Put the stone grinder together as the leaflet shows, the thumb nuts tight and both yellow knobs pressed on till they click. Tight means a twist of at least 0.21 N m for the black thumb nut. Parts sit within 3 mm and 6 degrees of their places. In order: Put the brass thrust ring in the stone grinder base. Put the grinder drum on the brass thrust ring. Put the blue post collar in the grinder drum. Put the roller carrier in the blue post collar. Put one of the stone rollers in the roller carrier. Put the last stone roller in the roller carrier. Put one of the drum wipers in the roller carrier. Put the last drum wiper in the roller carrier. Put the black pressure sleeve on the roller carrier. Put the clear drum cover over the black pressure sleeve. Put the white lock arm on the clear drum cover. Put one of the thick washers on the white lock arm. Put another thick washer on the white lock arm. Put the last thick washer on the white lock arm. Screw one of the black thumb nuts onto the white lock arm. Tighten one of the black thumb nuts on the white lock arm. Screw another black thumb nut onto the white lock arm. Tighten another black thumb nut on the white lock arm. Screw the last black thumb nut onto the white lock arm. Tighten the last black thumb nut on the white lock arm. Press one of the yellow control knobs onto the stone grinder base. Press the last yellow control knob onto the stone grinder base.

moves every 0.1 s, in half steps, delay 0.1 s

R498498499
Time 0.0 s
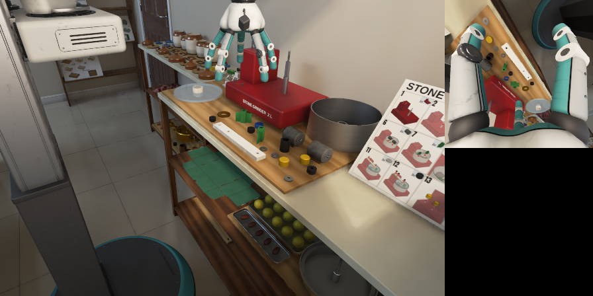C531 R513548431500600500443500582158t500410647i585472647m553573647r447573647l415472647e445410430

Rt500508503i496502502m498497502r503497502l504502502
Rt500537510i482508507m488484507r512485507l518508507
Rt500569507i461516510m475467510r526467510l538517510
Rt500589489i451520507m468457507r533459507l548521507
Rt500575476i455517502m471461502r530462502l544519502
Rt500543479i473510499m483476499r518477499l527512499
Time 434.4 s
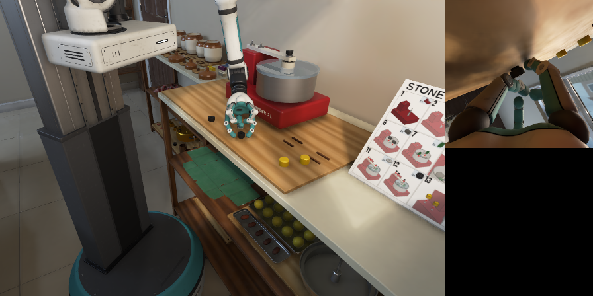C531 R517616470503559420504419441032t500519621i526493651m516522609r484521608l474493651e488482503

Ri507497499l496498499
Ri506496499l500500498
Ri506495499
Ri503496498
Ri498497498
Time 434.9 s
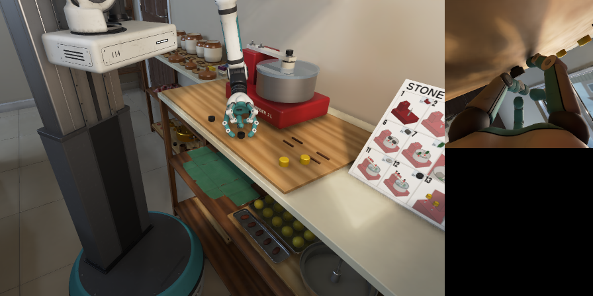C531 R517616470503559420504419441032t500518623i533490648m516522609r484521608l472491649e488482503

Ri493499498
Ri490500499
R498496499i493501501
R498480499i496503501
R498462499i502502501l500500499
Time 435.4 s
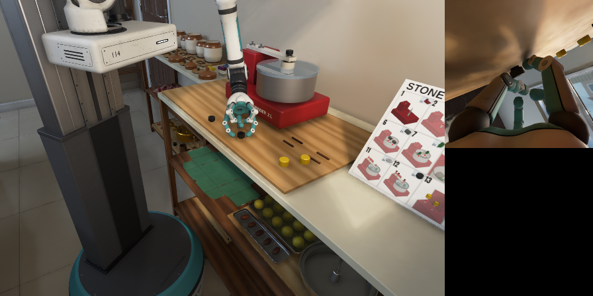C531 R517616470503559420504419441032t500518623i525490647m516522609r484521608l472492648e488482503

R498440499i504501500l499499499
R498428499l499499499
R499430498i503499499l499499499
R501440498
R507458496
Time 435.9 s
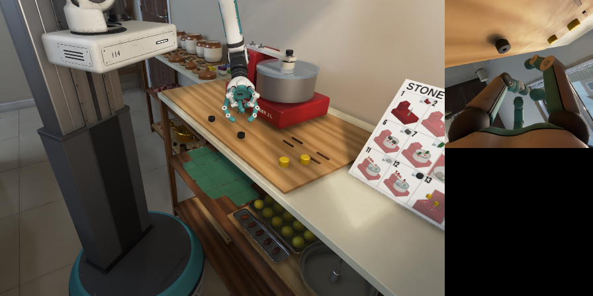C531 R518600470504560420504420440032t500518623i528491647m516522609r484521608l471491647e484469500

R509476493
R505488495
hold
hold
hold
Rt500496504i503499501m501501504r499501504l497499501
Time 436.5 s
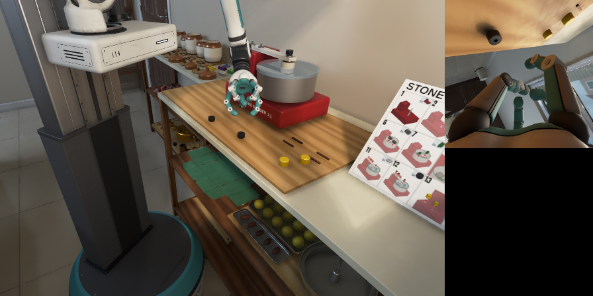C531 R519595469503559420504420441032t500518623i529491647m516522609r484521608l471491647e483464498

Rt500473521i516495504m506508521r494508521l484495504
Rt500438530i536488505m520527537r480527537l464488505
Rt500410519i547485500m529540532r471540533l453485500
Rt500430504i540487495m530541515r470542515l459487495
Rt500453493r481526502
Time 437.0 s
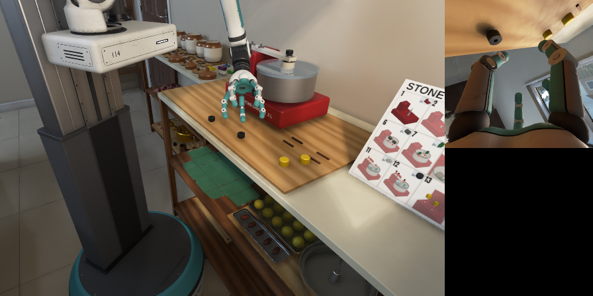C531 R519595469503559420504419441112t500441654i569478651m539554648r461553648l431478651e483464498

Rt500479494m509512498r491513498
Rm503504499
hold
hold
R498500499507492509500t500509500i496501500m498497500r502497500l504501500
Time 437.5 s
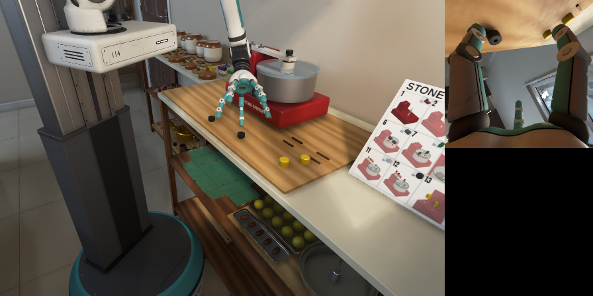C531 R519595469503559420504420441158t500410647i585473646m553573647r447573646l415472646e483464498

R498502499514484521500t500512500i493502500m495494500r504494500l507502500
R499504496522472533500t500511500i491503500m494492500r506492500l509503500
R499506496528462542500t500508500i490503500m494492500r506492500l510503500
R499508496531456543500t500506500i490503500m494492500r506492500l510503500
R499508496533452543500t500504500i490503500m494491500r506491500l510503500
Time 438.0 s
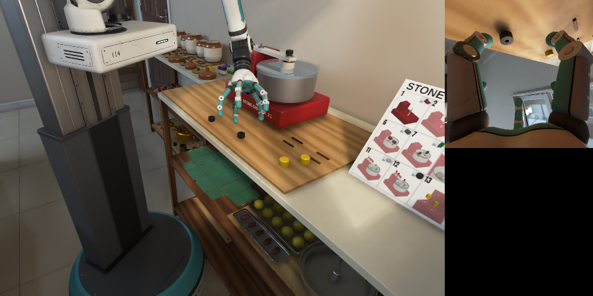C531 R519597469503573432539437433138t500425647i573476647m545563647r454563647l427476647e482458494

R499508496534448540500t500504500i490504500m494491500r507491500l510503500
R499508496533446536500t500505500i489504500m494491500r507491500l511503500
R498508494534444532500t500507500i489504500m493491500r507491500l511504500
R498508494533442528500t500508500i489503500m493491500r507491500l511504500
R499506496531444522500t500508500i489503500m493491500r507491500l511504500
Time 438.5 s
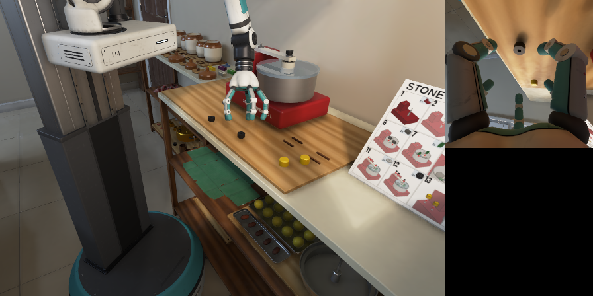C531 R520600469502591459585477452109t500433647i557482647m536549647r464549647l443481647e481450482

R499506496528448519500t500508500i489503500m493491500r507491500l511504500
R499506496527454513500t500508500i489504500m493491500r507490500l511503500
R497506497524458510500t500508500i489504500m493490500r507490500l511503500
R497504497521460509500t500509500i489504500m493490500r507490500l511503500
R499504496519462507500t500510500i489504500m493490500r506490500l511504500
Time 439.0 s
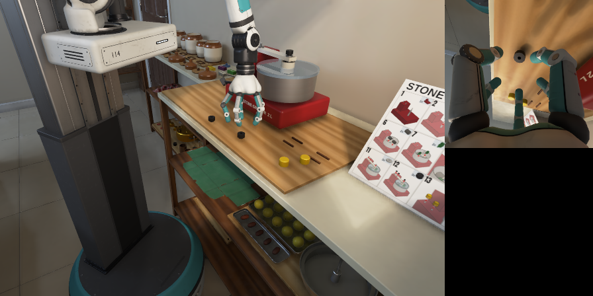C531 R520603469501598482600497491078t500446647i541487647m525535647r475535647l459486647e482447472

R499504498518464505500t500511500i489504500m493491500r506491500l511504500
R498504499518466503500t500511500i495502500m497495500r503495500l505502500
R497504497515472502500t500511500i495501500m497495500r504495500l505502500
R497502497513478501500t500511500
R498500499t500506500l503501500
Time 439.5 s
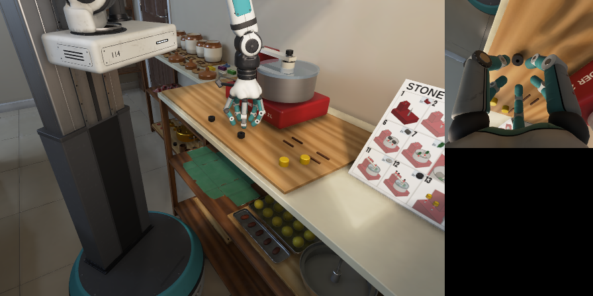C531 R520604469500600498598500521050t500463647i529490647m518525647r482525647l470490647e483447466

R498498499502496499500t500504499m499499499
Rt500503500
Rt500503500
Rt500502500
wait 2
R488518501501498502500
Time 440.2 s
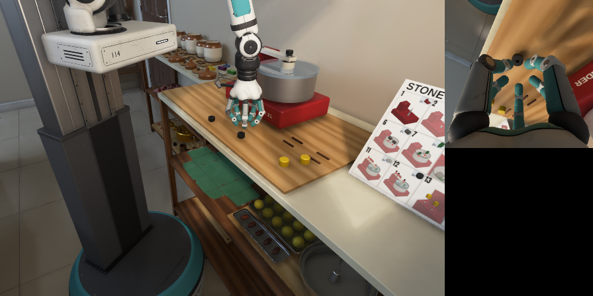C531 R520604469500600500597500524042t500471647i528491647m517523646r483523647l472491647e483447465

R482536501
R484546500
R491546498
R496536499
R498522499
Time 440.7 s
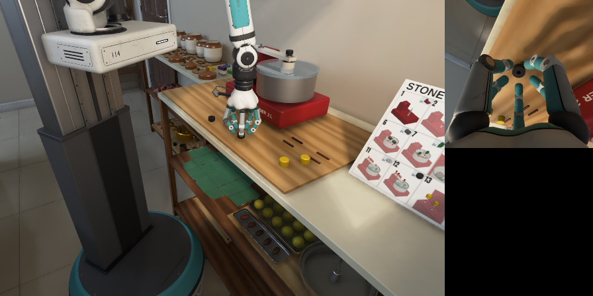C531 R517614469499600500597501525042t500471647i528491647m517523646r483523647l472491647e488454465

R498510499
hold
hold
hold
Rt500504500i496502500m499498501r503497500l504501500
Rt500507500i493503500m496495501r505494500l507502500
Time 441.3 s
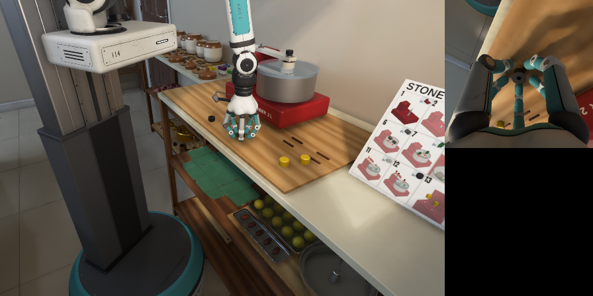C531 R518617469499600500597501525041t500471647i528491647m517523646r483523647l472491647e490456466

Rt500510500i490503500m494493500r506491500l510503500
Rt500506500i494502500m495493500r503495500l506502500
Rt500506499i494502499m496495499r503495499l506502499
Rt500502499i497501499m499498499l503501499
Rt500508496i489503494m494491494r507490494l510503494
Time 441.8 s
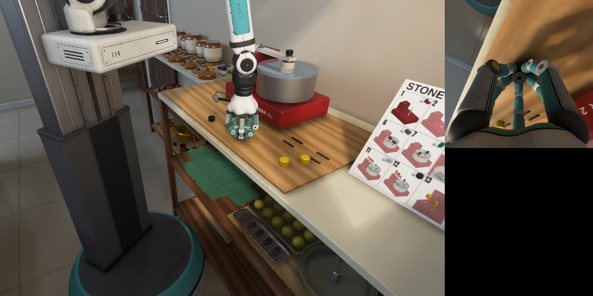C531 R518617469499600500597501525025t500480647i519494647m512517648r488516648l481494647e490456466

Rt500513492i482506489m489484489r512484488l518506489
Rt500517491i477508486m486481486r515480485l522507486
Rt500516491
Ri479507487r514481486
Rl521505487
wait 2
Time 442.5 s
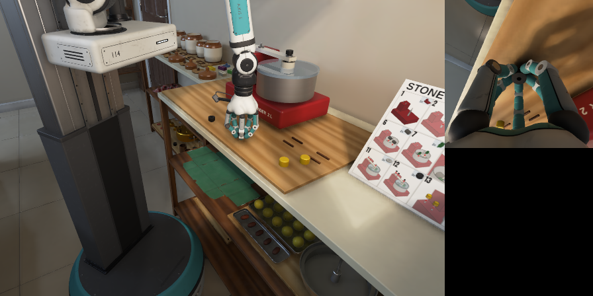C531 R518617469499600500597501525022t500481646i518494646m512516646r489515647l482495646e490456466

R498484501
R498468501
R496458499
R496460499
R498468499
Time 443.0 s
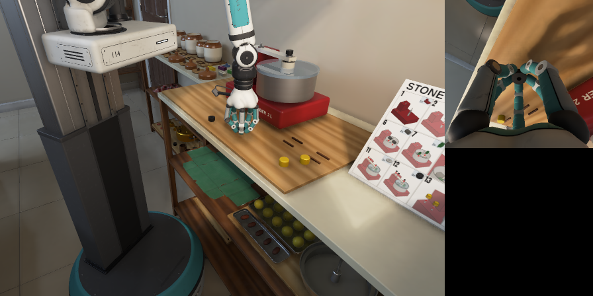C531 R517611469500600500597500525022t500481646i518494646m512516646r489515647l482495646e487452465

R499478498
R500488500
hold
hold
hold
hold
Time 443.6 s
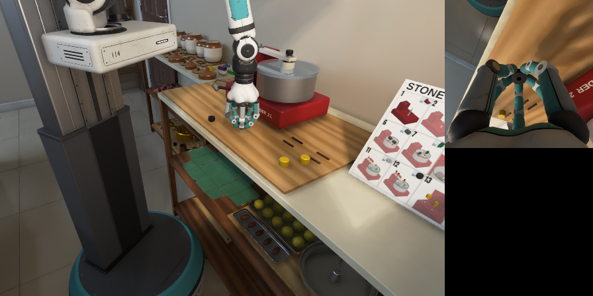C531 R518607469499600500597501525022t500481646i518494646m512516646r489515647l482495646e484448465

R497486513500486500500
R499472532502468499500i479508487m485483487l521504488
R500456550502450499500
R499444563500438500500
R499438571500432500500
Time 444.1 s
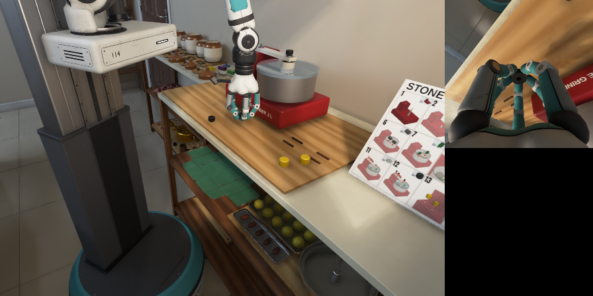C531 R518600477499600500586500550022t500481646i518495646m511516646r488515647l482494646e480444468

R500438575500430500500
R502438574502428499500
R502438574502428501500i479505487m488482487r517483486l520507488
R504438572501428502500
R504440572500428500500i478504487m489481487r518484486l520509488
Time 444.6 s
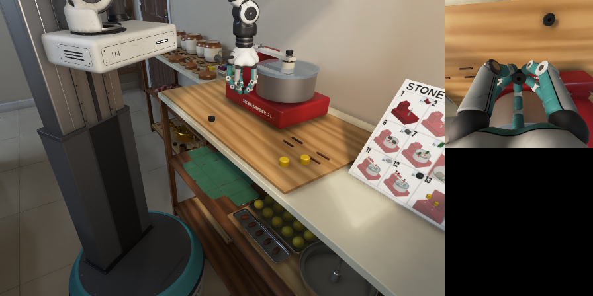C531 R519584498499600500537500593022t500481646i518496646m510517646r487514646l483493646e469436476

R504440574502430499500
R504440574502430499500
R506440573500428500500
R506442571501428502500
R506442571502428501500i479507487m486483487l521505488
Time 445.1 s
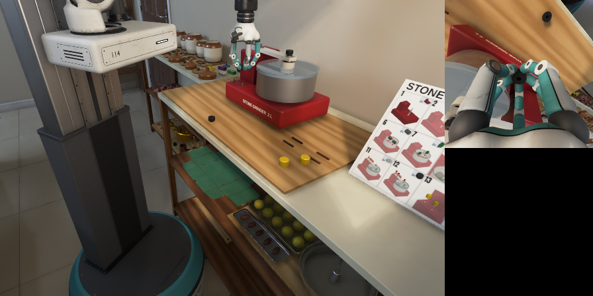C531 R520568518499600499471500596022t500481646i517493646m512515646r490516646l482495646e460431482

R507444571502428499500
R509446570500428500500
R512446571500430500500i479508487m485483487r514481486l521504488
R514448571502430499500
R515452568502428499500
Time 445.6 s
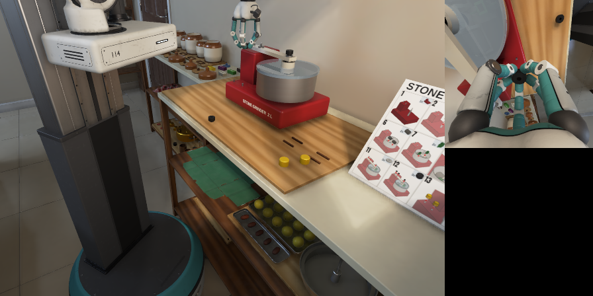C531 R523553537499600499418500557022t500481646i517494646m511516646r489515647l482495646e457431487

R519458561500432500500
R522466554500440500500
R525478543502450499500
R528490534502456499500
R540502532500452500500
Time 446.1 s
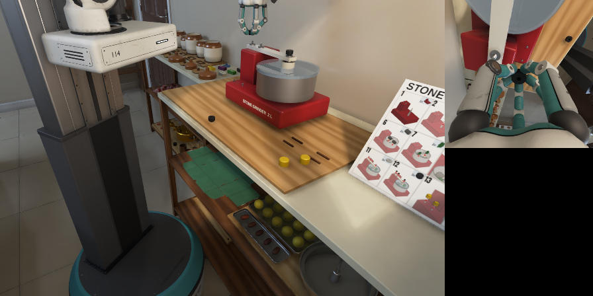C531 R529545552500600500400500504022t500481646i517494646m511516646r489515647l482495646e459436493

R550514531500446500500
R545524527500448500500
R532528518502456499500
R515524508502468499500
R504518501502478499500
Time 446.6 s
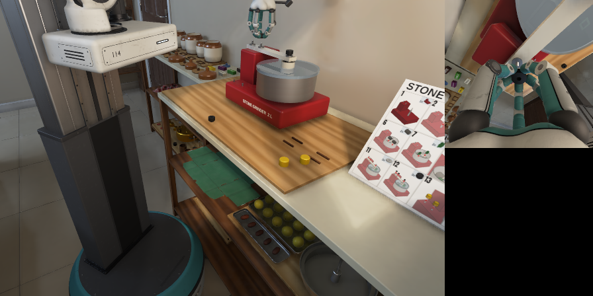C531 R540550560499600499408499460022t500481646i517494646m511516646r489515647l482495646e468446500

R500508500
R498502499499496498500
R498498499499500498500i480508487m486483487l521504487
hold
hold
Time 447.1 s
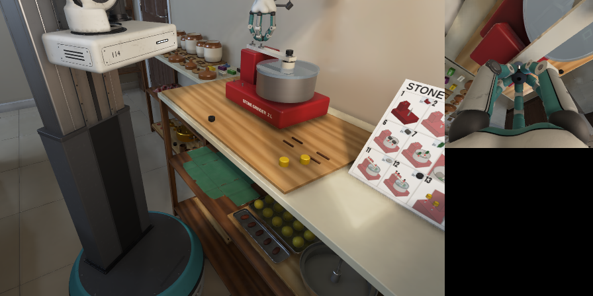C531 R541552560500600499411500454022t500481646i518494646m511516646r489515647l482494646e469448500

hold
hold
R496506501
R496514501
R498516501
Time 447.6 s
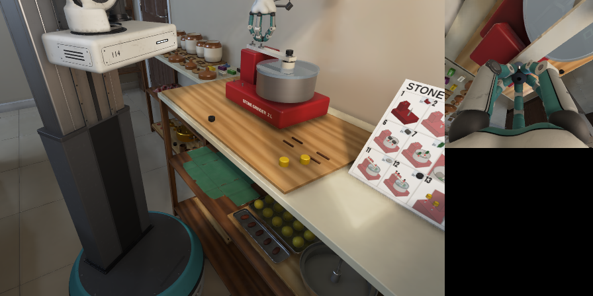C531 R540554560500600499411500454022t500481646i518494646m511516646r489515647l483494646e469448500

R500514500
R498514499
R497514497
hold
R498502499
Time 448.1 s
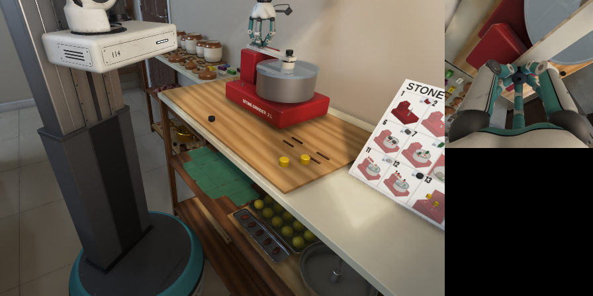C531 R541557560500600499411500454022t500481646i518495646m511516646r489515647l483494646e470450501

hold
hold
R498502499500544500500
R498502499500588500500
R498502499500606500500
R498502499500608500500
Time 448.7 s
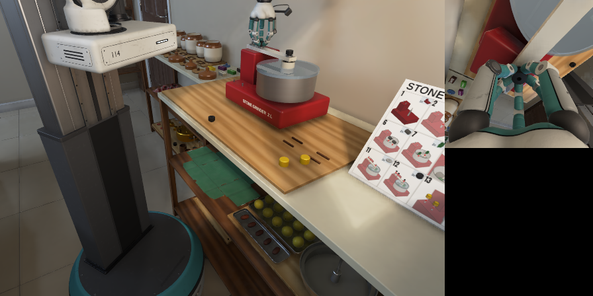C531 R541557560500600500401500483022t500481646i518495646m511516646r489515646l483494646e470450501

R498502499500608500500i479506487m487482487r516482486l520506488
R498502499500608500500
R498502499500608500500
R498502499500608500500
R498502499500608500500i479509487m485483486r514482486l521503488
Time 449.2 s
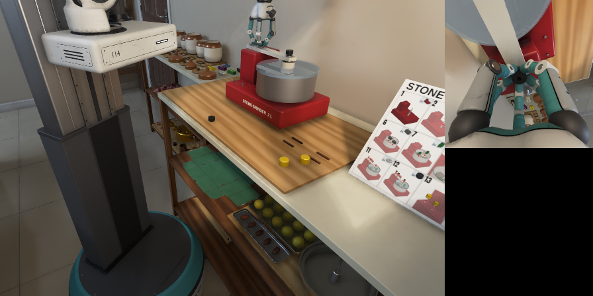C531 R541557560500600500432500573022t500481646i518493646m512515646r490515646l482495646e470450501

R498502499500608500500
R496502499500608500500
R496502499502608499500
R498502499502608499500
R498502499500610500500
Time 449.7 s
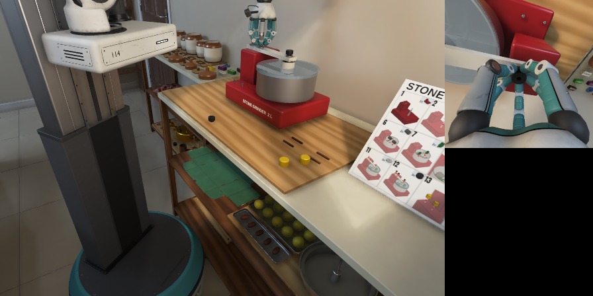C531 R541558560500600500524500597021t500481646i518493646m511515646r490515646l482495646e470450501

R498502499501610502500
R498502501500608500500i480510487m486483487r513481486l521503488
R498502501500608500500
R498502501502608499500
R498502499502608499500
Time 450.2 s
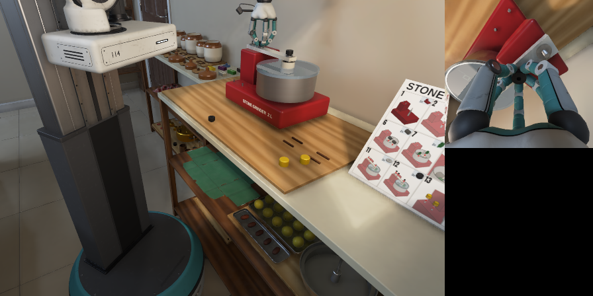C531 R541558560500600500595500532021t500481646i518494646m511516646r489515646l482494646e470450501

R498502499500608500500
R498502501500608500500
R498502501500608500500
R498502499500608500500
R498502499499608498500
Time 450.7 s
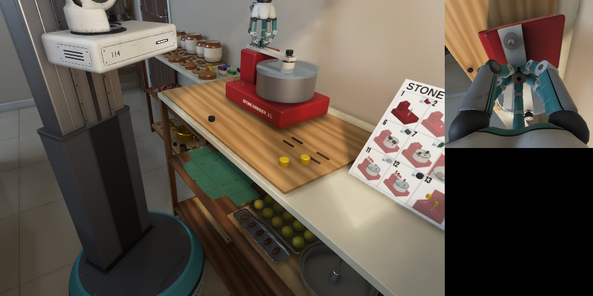C531 R541558560500600500578500438022t500481646i518494646m511516646r489515646l482494646e470450501

R498502499499608498500
R498500499500608500500
R498500499500608500500
R498502499500608500500
R498500499499608498500
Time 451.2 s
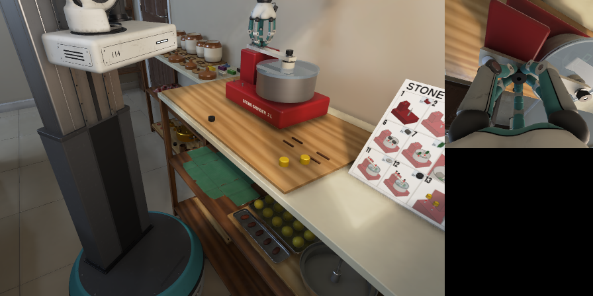C531 R541558560500600499491499400022t500481646i518494646m511516646r489515646l482494646e470450501

R498500499499580498500
R498500499500538500500
hold
Ri479507487r515482486
Ri480507488m487483488r515483487l520504489
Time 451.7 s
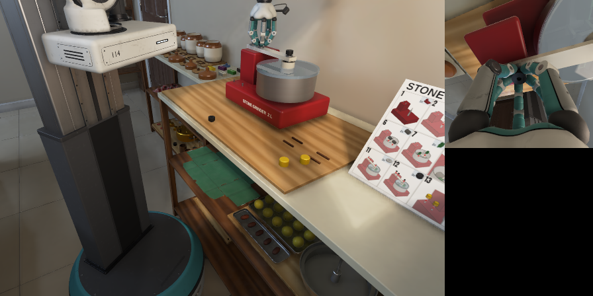C531 R541558560500600500438500421022t500481646i518495646m511516646r489515646l483494646e470450501

R498498499t500507496i490504495m494492495r507492495l510502495
R498494499500498500500t500499500i500501500m500499500r500499500l501500500
R498494499i501500500m500501500r499500500l499500500
hold
Rt500500499i500500499m500500499r500500499l500500499
R498496499500498500500t500499499i501500499m501501499r500501499l499499499
R498496499500470500500t500495499i505498499m503504499r497505499l495498499
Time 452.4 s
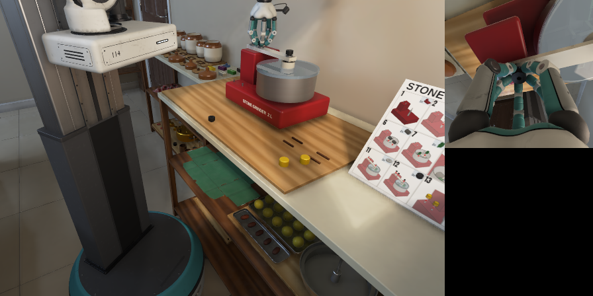C531 R541557560500600499439499421026t500479646i520494647m512518647r487516647l480494647e470450501

R498496499500428500500t500493500i506498500m504505500r496507499l493498500
R498498499500402500500t500495501m503504501r497505500
R498498499502396499500m502501501l497499501
R498498499502394499500
R497498497500392500500
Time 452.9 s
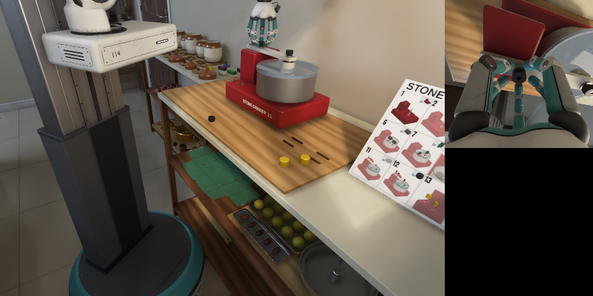C531 R541557560500600500499500400039t500473646i526492646m516522647r484522646l474491646e470450501

R498498499500394500500
R498498499500394500500
R498498499500394500500
R498498499500394500500
R498498499500394500500
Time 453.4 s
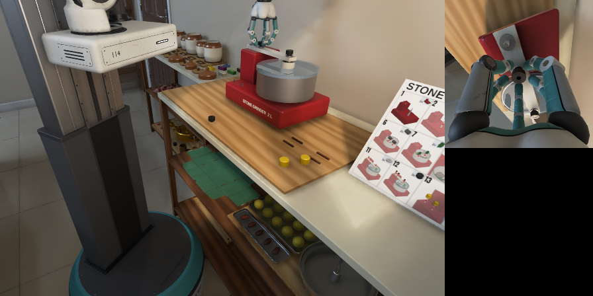C531 R541557560500600500583500444039t500473647i526492646m516522647r484522646l474491647e470449501

R498498499500392500500
R498498499500392500500
R498498499500394500500
R498498499500394500500
R498498499500394500500
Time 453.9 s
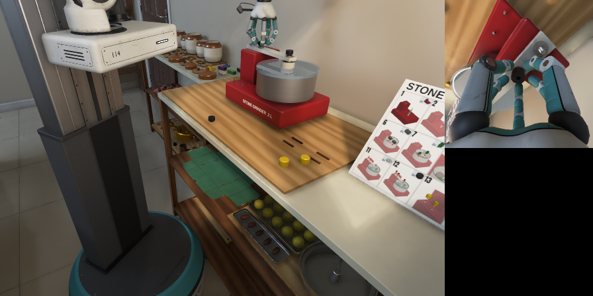C531 R541557560500600500592500540039t500473647i526492646m516522647r484522646l474491647e470449501

R498498499500394500500
R498498499500394500500
R498498499500394500500
R497498497500394500500
R497498497500394500500
